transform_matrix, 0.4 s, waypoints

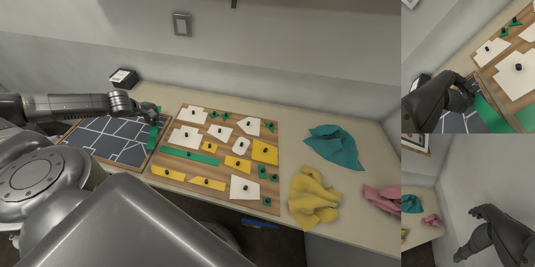R 347 -463 623, 0 0 -100, 87 -50 0, 96, tips 15 -12 123, 21 106 124, 4 106 125, -13 107 122, -28 104 102. L 334 482 73, 0 2 -100, -97 -26 -1, 4, tips 15 -37 124, 25 -58 126, 7 -54 125, -10 -43 56, -22 -42 50. Base. Head 33 52. Camera 54 41 602, 51 34 -79, 55 -84 0
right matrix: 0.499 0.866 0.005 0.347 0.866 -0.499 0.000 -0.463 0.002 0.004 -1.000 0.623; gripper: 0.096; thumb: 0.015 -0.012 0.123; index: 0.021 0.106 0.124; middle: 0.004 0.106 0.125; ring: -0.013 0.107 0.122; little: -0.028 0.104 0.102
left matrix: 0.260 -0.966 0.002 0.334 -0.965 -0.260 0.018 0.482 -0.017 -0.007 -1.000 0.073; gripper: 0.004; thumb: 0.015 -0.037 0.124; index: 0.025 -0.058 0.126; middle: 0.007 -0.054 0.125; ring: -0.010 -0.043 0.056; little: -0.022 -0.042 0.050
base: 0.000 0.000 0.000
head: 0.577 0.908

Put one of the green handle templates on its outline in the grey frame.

right matrix: 0.499 0.866 0.004 0.348 0.866 -0.499 0.000 -0.463 0.002 0.004 -1.000 0.624
left matrix: 0.744 -0.668 0.006 0.355 -0.668 -0.743 0.026 0.548 -0.013 -0.023 -1.000 0.073; gripper: 0.000; thumb: 0.017 -0.049 0.120; index: 0.023 -0.049 0.123; middle: 0.006 -0.050 0.123; little: -0.021 -0.041 0.051
